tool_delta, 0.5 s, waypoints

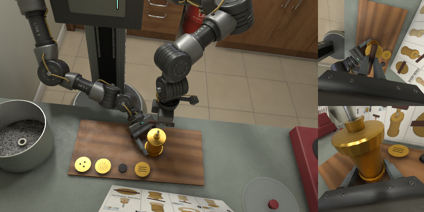R 99 954 444, 57 43 -70, -78 0 -63, 73. L 109 777 455, 0 100 0, -9 0 -100, 15. Base. Camera 980, 11 82 56, 99 -13 0

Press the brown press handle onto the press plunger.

R500500500500499499491 L498500504500500500485 B501500500
